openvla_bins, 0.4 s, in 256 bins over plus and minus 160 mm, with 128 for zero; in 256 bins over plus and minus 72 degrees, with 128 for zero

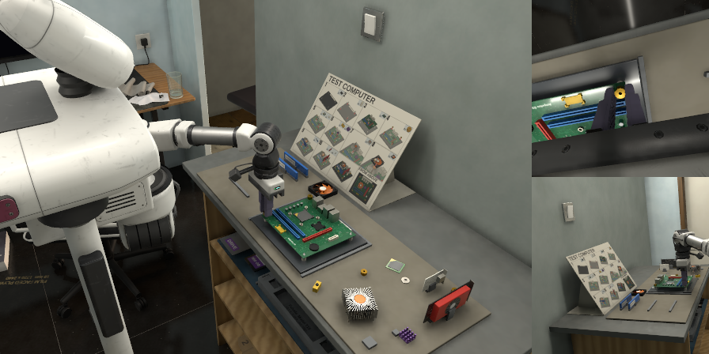R 0 90 1263, 0 83 55, -51 -47 72, 15. Base. Camera 827, 0 -84 -55

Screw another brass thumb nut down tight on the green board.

128 128 128 128 168 155 69 128 128 128
